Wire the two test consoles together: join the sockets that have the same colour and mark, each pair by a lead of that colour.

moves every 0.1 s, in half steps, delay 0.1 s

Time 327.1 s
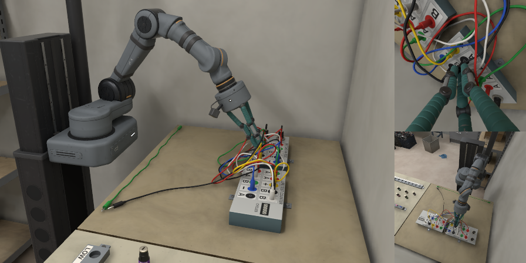C521 R547606508550585486417552520008e462518541

hold
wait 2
R500512500
R500518500
R502526499
R502530499
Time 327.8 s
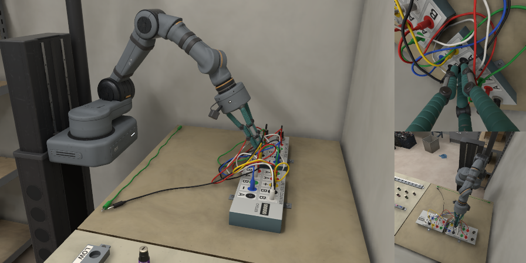C521 R547608508551585486417553519008e462518541

R500532500
R498536501
R498536501
R500534500
R500520500
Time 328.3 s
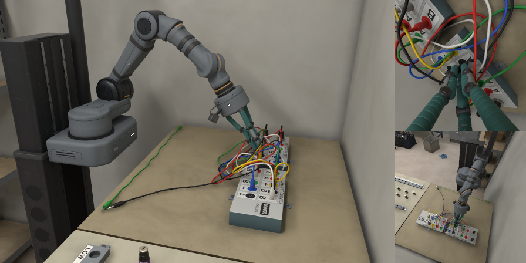C521 R547609508553584485418555519008e462519541

R500514500
R500506500503500505500
R500500500
hold
hold
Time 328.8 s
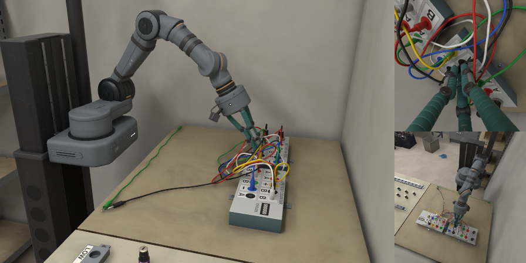C521 R547609508550585487417552520008e462519541

hold
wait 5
R500500500500500500510
R500500500500500500506
hold
R500500500
